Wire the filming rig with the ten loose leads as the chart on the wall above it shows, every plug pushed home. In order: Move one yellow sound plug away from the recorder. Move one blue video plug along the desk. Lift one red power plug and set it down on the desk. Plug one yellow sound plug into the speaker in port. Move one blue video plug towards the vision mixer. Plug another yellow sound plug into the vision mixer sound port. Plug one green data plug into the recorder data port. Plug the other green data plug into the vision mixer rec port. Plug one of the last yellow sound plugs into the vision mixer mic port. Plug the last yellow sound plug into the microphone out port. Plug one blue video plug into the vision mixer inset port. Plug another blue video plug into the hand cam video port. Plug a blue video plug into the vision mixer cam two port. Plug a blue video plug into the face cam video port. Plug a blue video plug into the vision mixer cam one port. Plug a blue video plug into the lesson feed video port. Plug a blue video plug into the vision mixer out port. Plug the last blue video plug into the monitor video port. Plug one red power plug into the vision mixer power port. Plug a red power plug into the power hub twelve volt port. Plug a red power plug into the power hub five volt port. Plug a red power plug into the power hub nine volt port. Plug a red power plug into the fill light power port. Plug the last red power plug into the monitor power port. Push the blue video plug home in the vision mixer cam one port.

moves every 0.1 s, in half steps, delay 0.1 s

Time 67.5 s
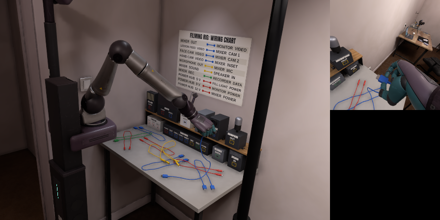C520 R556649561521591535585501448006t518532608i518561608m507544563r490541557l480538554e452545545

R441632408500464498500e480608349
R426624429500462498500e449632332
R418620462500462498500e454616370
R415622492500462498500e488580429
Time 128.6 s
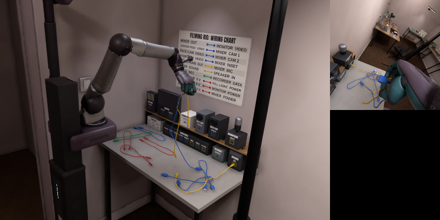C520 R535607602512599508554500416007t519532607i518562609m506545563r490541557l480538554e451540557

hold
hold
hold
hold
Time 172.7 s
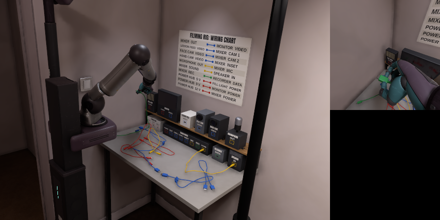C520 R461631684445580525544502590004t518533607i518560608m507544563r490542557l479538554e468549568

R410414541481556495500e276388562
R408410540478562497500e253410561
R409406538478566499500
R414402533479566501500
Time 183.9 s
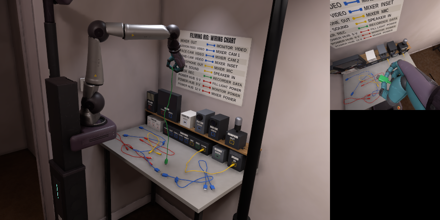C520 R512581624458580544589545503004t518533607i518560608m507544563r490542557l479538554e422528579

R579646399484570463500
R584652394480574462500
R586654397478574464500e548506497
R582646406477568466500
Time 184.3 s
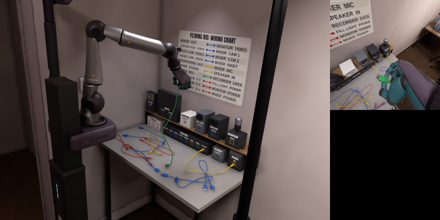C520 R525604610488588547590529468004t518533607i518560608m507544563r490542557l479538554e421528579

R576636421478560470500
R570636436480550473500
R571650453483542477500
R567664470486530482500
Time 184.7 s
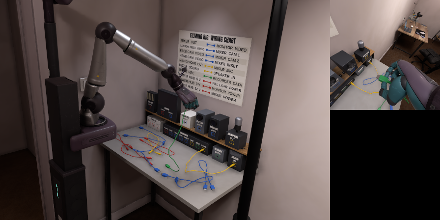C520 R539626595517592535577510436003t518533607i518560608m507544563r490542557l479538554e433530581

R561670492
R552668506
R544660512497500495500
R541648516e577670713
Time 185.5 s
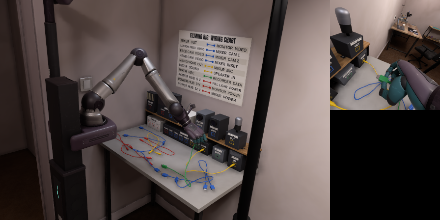C520 R556676594527592527569500428003t518534607i518560608m507544563r490542557l479538554e466566628

R584664563
R584638571
R577610567500500498500
R559572553
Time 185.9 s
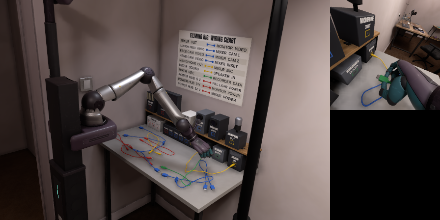C520 R568701603528592527571499429004t518533607i518560608m507544563r490542557l479538554e477592634

R539542536
R522518520
hold
hold
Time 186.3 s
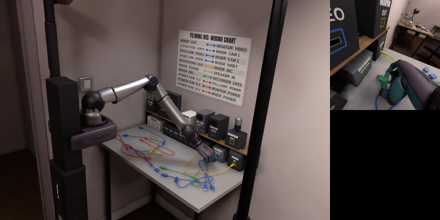C520 R576710610528592527571499429004t518533607i518560608m507544563r490542557l479538554e482600631

hold
hold
R498498500
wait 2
R498500501
R495500503
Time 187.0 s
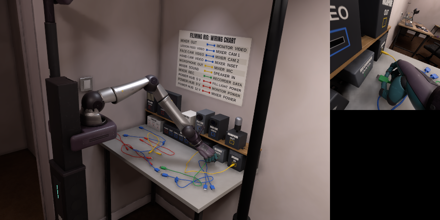C520 R577710610528592527571499429004t518533607i518560608m507544563r490542557l479538554e482600630

hold
hold
hold
hold
R505498505
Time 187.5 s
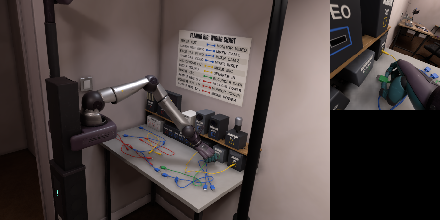C520 R577711611528592527571499429004t518533607i518560608m507544563r490542557l479538554e482601631

R514498511499498498500
R526496522499498496500
R532496528497498493500
R532496530499500494500
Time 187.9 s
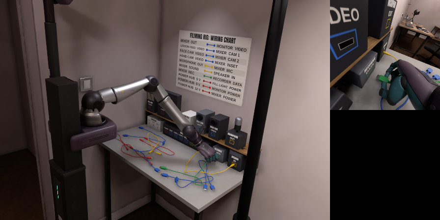C520 R579710613529592527571498430004t518533607i518560608m507544563r490542557l479538554e482601630

R525496524501502494500
R517498516503502495500
R510498511503504495500
hold
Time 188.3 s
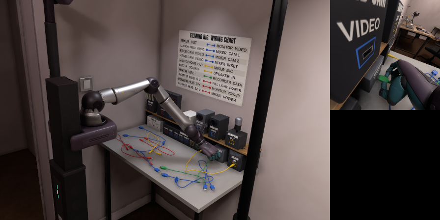C520 R583710617532591527571496429004t518533607i518560608m507544563r490542557l479538554e483603630

hold
hold
hold
R501496504505506497500
R503494507508512494500
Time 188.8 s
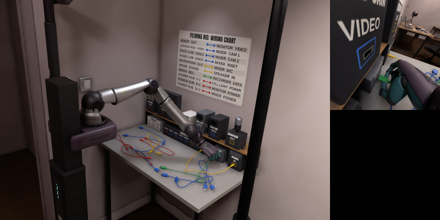C520 R584710617533590527570495428004t518533607i518560608m507544563r490542557l479538554e482605631

R507494512508518494500
R510494517508518494500e500506500
R512492519505516495500e504498493
R512490517
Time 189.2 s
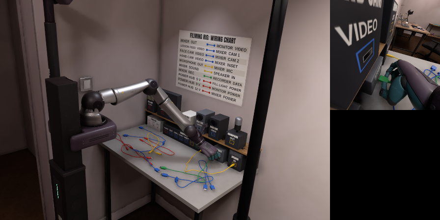C520 R584710617538589527564496423004t517534607i518560608m507544563r490542557l479538554e482606632

R512488517
R510490517502502499500
hold
hold
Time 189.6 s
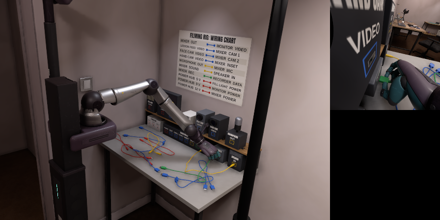C520 R585710618540588526560496420003t515534607i518561609m507544563r490542557l479538554e482606631

R506492512
hold
hold
hold
R507492514
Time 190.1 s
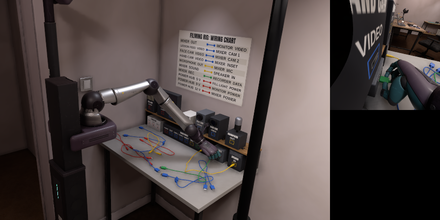C520 R585710618540588526559497420003t515534607i518561609m507544563r490542557l479538554e482606631

hold
hold
R501496506
R496498501
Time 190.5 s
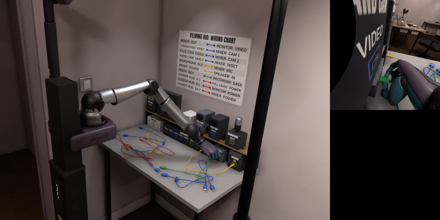C520 R586710618540588526559496419003t515534606i518561609m507544563r490542557l479538554e483606631

R493498496500500500500
R493500496
R493498496
R493498496
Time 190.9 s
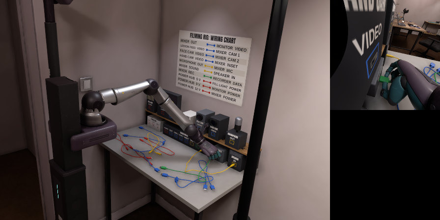C520 R585710618540588526559497420003t516534607i519561609m507544563r490542557l479538554e482606632

hold
hold
hold
hold
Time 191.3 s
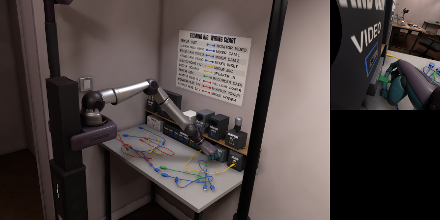C520 R585710618540588526559497420003t517534607i519561609m507544563r490542557l479538554e482606632

hold
hold
hold
Rt502515492i503484491
Rt499500500i500499500
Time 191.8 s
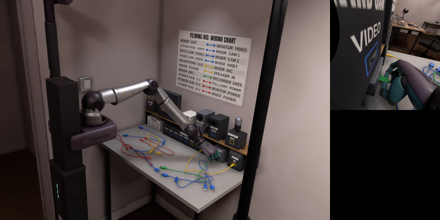C520 R585710618540588526559496420003t517534607i519560609m507544563r490542557l479538554e482606632

Rt500498500i500502500
Rt500496500i500505500
Rt500496500
hold
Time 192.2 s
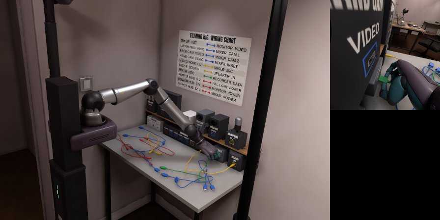C520 R584710618540588526559496419007t517531607i518563609m507544563r490542557l479538554e482606632

Rt500500499i500501499m500500504r500499502l500500502
Ri500500499m500500506r500499504
Rm500499507l500501504
Rm500500506
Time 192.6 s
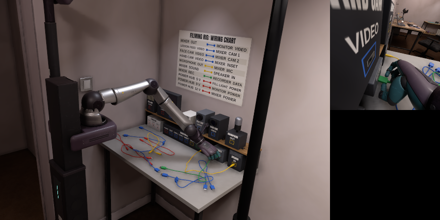C520 R585710618540588526559497419010t517529607i518565608m507543566r490541559l479538555e482606632

Rm500500505r500500502l500500502
Rr500500502l500500502
hold
Rr500500502
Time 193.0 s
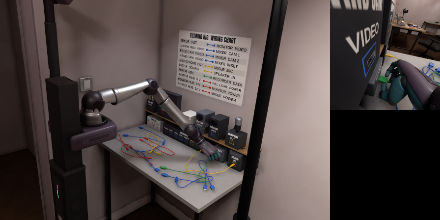C520 R585710618540588526559497419009t517530606i518565608m507543573r490541563l479538559e482606632

Rm499500501r500500502
R499496498t500496500i499504499
R495492497r500500502
R488484489t500496500i499503500
R476472480r500499501
R462452469
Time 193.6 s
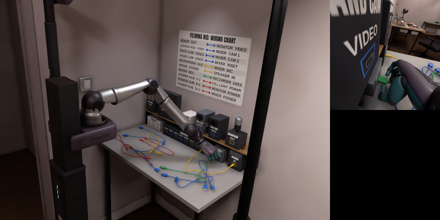C520 R584709617540588526559497419015t517526606i517569607m506543574r490541566l479539559e481605632

R446428459500498500500
R431400453500496502500
R421372453499496504500
R416352456499494506500
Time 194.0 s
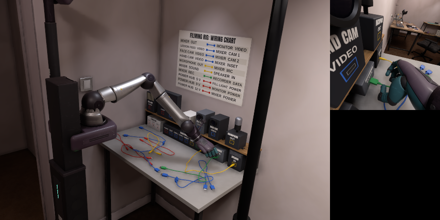C520 R577700612540588526560496420016t517525606i517569608m506543574r490540566l479539559e476596637

R415340461498494508500
R416336466498492508500
R415332470498492508500e424306386
R419336471498492508500e417316361
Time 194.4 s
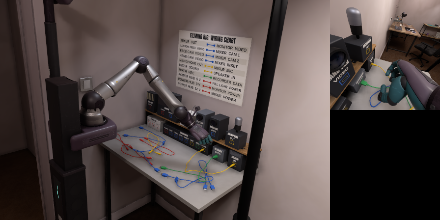C520 R565676606537589526562498422016t517525606i517569608m506543574r490540566l479539559e466571633

R424344472498492508500e415336346
R436366477499492506500
R451396482499494506500
R468432488
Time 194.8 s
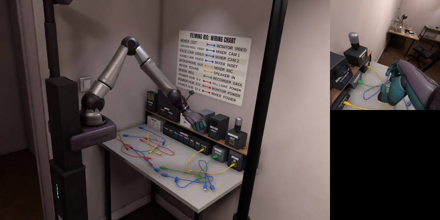C520 R552653602532591527565499424016t517525606i517569608m506543574r490540566l479539559e453545613

R481462493
hold
R497492497
hold
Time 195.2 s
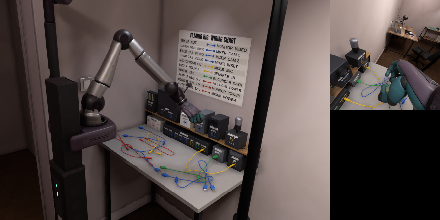C520 R548644601530591527566500425016t517525606i517569608m506543574r490540566l479539559e447539604

hold
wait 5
R499500498
R499502496498498501500
R497508493495496503500
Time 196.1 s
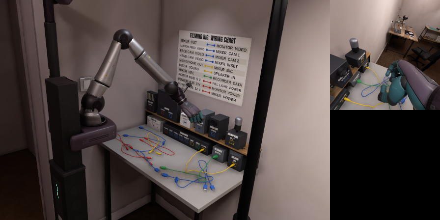C520 R548644601530591527566500425016t517525606i517569608m506543574r490540566l479539559e447538603

R496514491492494506500
R495522486490492508500
R494528482487490511500
R491536477484488517500e526512494
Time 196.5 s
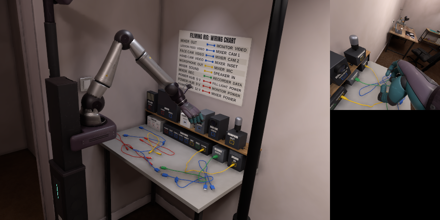C520 R548646599526593524569499428016t517525606i517569608m506543574r490540566l479539559e448539603

R487544474483486521500e530514493
R484550472480482524500e533516489
R481558467479480528500e538518486
R476564463478476532500e543520483
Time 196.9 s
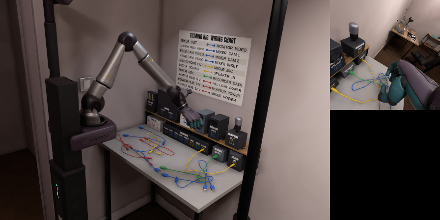C520 R546654595514598517574500433016t517525606i517569608m506543574r490540566l479539559e453541602

R472568463478472534500e546522478
R466572461479468538500e549524475
R462576460480466541500e552528469
R458578461484462543500e554530463
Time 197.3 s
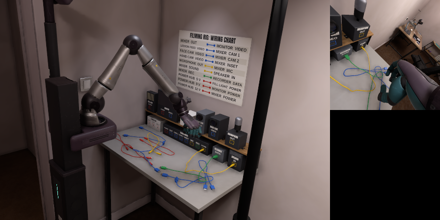C520 R541664589494600505583508445016t517525606i517569608m506543574r490540566l479539559e460544599

R453580462487460546500e555532457
R449578465491456547500e555534451
R444578466496454551500e554538445
R441576470501450549500e553540439
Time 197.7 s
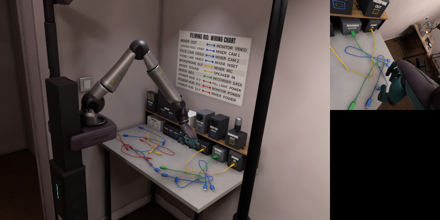C520 R533677583470595494589526462016t517525606i517569608m506543574r490540566l479539559e468549593

R440572476507448549500e550542434
R439568481514446546500e548542427
R442562486521446544500e543544424
R443556491527444541500e538546418
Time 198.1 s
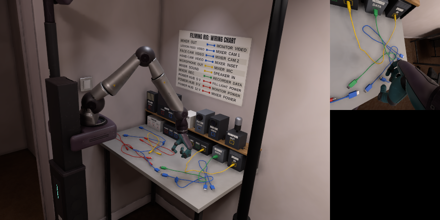C520 R522689579447583485585552491016t517525606i517569608m506543574r490540566l479539559e478557581

R445550497533444536500e532546415
R450544503538444530500e527546412
R455538506542444524500e523548411
R463532510545446519500e517548411
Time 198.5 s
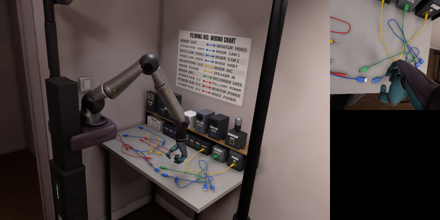C520 R514696579438576482573565521016t517525606i517569608m506543574r490540566l479539559e481562571

R468526513549448511500e510548412
R474522514552450506500e506548413
R482516516553454500500e502546414
R490510516553458494500e497546417
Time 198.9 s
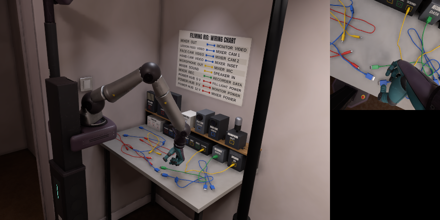C520 R510700581437576484558559556016t517525606i517569608m506543574r490540566l479539559e484569558

R494504517552462490500e492544420
R500500516549466485500e489540425
R503498515545468482500e487540431
R507496512541472481500e486536439
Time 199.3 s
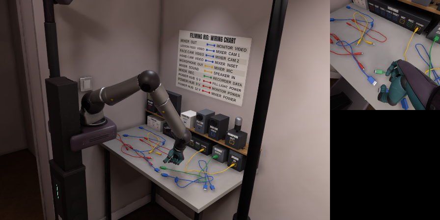C520 R510701584444582493546538580016t517525606i517569608m506543574r490540566l479539559e483576546

R508494510539476481500e484532445
R510490509536480480500e485530451
R510490509531484481500e484526455
R511490507525488481500e486522462
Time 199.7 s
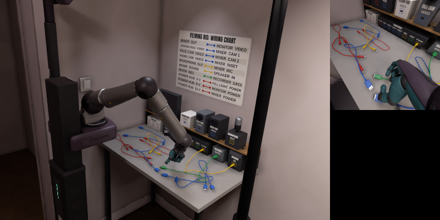C520 R512700586453588504537516592016t517525606i517569608m506543574r490540566l479539559e481581537

R509492504520490484500e488518471
R507492504515494487500e491514477
R503494503512496491500e493510484
hold
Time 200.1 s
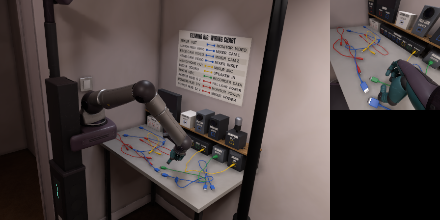C520 R514699587460591511533503594016t517525606i517569608m506543574r490540566l479539559e479584532

R500498500
hold
hold
hold
hold
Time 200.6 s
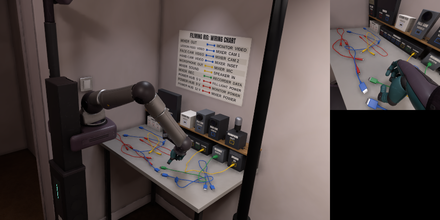C520 R514699587461591513532500595016t517525606i517569608m506543574r490540566l479539559e478585530

hold
hold
R495498503
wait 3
R498500501
R493508504
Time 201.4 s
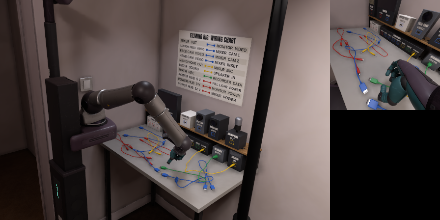C520 R514699587461591513532500595016t517525606i517569608m506543574r490540566l479539559e478585530

R488520509500498500500
R477538519
R467554527
R464564531498498500500
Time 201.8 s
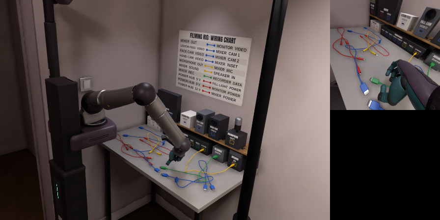C520 R512703589461591513532500595016t517525606i517569608m506543574r490540566l479539559e479586530

R465566529
R475558521
R485548513500498498500
R492534506
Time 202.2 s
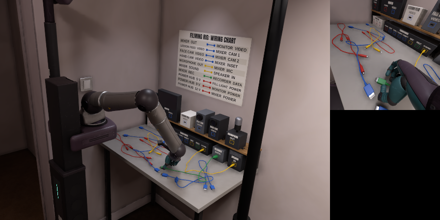C520 R507713593461591512531501595016t517525606i517569608m506543574r490540566l479539559e482593531

R495524503
hold
hold
hold
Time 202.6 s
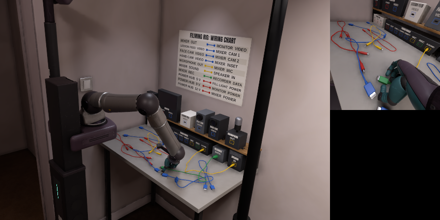C520 R507717593461591512530500595016t517525606i517569608m506543574r490540566l479539559e483597531

R498500500
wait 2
Rt500505500i501495500
hold
Ri501495500
Ri500495500
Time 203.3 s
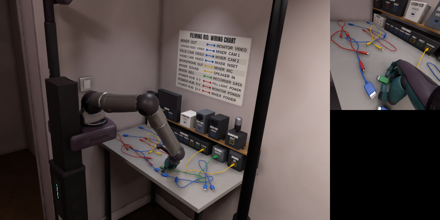C520 R507717593461591512530500595011t517528606i518566608m506543574r490540566l479539559e483598530

Rt500501500i500495500
Rt500497500i500495500
Rt500496500i501494499
R498500501t501504498i501495497
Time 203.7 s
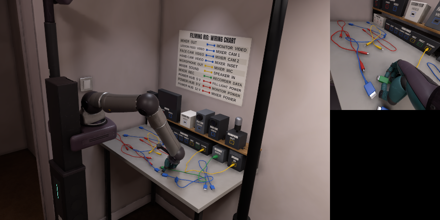C520 R507717593461591512530500595007t517530606i518561608m506543574r490540566l479539559e483598530

R498502501t502518492i503486490m500500498r500501498l500501498
R498504501t503528485i505479483m501500497r500500497l501500497
R498504500t503528483i505476480l501501497
R498504500t503528482i505474479m500500497r500500497l501501498
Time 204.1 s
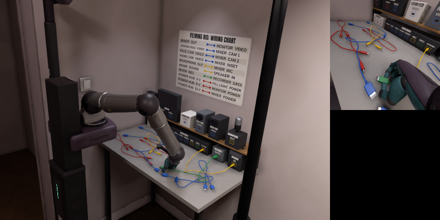C520 R507717593461591512530500595005t518531606i519559608m506543572r490541564l479539558e483598531

Rm500500497r500500497l500500498
Ri506473478m500500497l500500498
Rm500500497r499500497l500500498
R500504502
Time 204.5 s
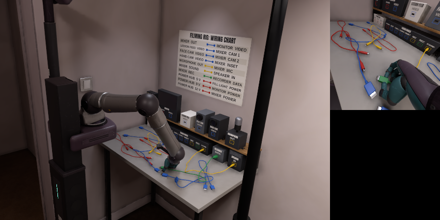C520 R507717593461591512530500595004t518533606i519560608m506543569r491540561l479540555e483598530

Rm500500497r500501497l500501498
hold
Rm500500497r500501498l500501498
hold
